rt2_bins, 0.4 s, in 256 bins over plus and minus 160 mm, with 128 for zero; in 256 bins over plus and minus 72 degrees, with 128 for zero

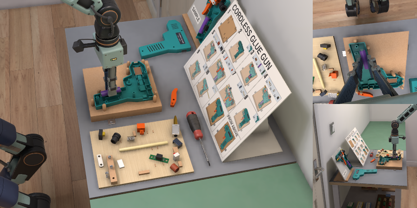R 452 -52 894, 0 0 -100, -15 99 0, 16. Base. Camera 338 -1027 1880, 17 66 -73, 97 -23 3

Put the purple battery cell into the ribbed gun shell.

0 128 128 132 128 128 128 197 128 128 128
